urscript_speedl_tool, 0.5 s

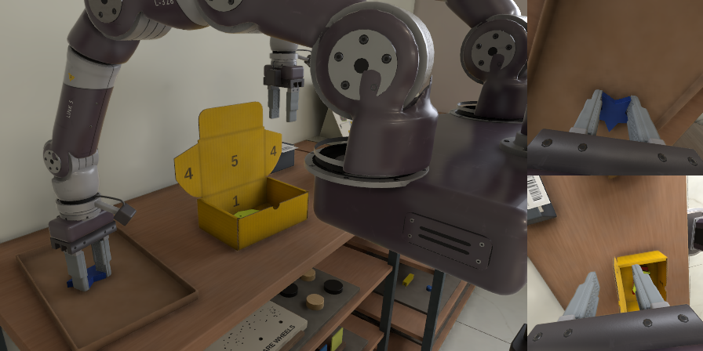R 49 200 1003, 0 100 -1, 69 0 -73, 50. L -305 410 606, 1 100 -1, -45 0 -89, 39. Base. Camera 428, 0 34 94, 100 0 0

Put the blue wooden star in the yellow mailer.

speedl(in_tool([0.000, 0.000, 0.000, 0.00, 0.00, 0.00]), a=5) # right
rq_move(119) # right
speedl(in_tool([0.005, -0.009, -0.079, 0.00, 0.00, 0.00]), a=5) # left
rq_move(184) # left
set_base([0.000, 0.000, 0.000])
